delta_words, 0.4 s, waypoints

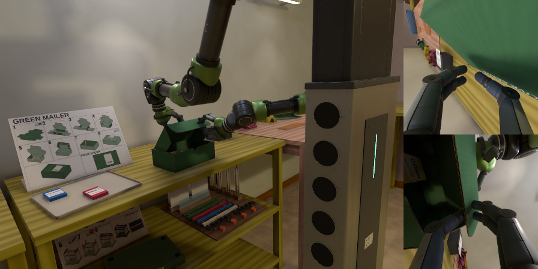R -14 201 1136, -71 -4 71, 3 -100 -3, 0, tips 0 -7 142, 12 9 145, -12 9 145. L -119 229 1221, 53 67 53, -47 74 -47, 14, tips 0 16 146, 12 -15 147, -12 -15 147. Base. Camera 373, -1 21 98, 100 7 0

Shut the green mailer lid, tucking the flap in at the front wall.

R down 3 away 1 tipaway 0t500512493i500490497m500489496 L right 10 down 4 away 4 tipaway 0 open 1t500501500i500501499m500500499 B500500500
